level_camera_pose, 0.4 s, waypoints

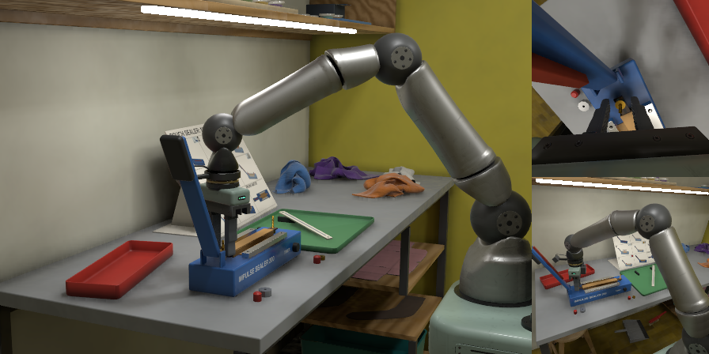R -82 368 1359, 0 100 0, -68 0 73, 33. Camera 452, 0 17 99, 100 -1 0
R479592590500600500432500573033

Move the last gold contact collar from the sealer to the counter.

R479592590500600500432500573000
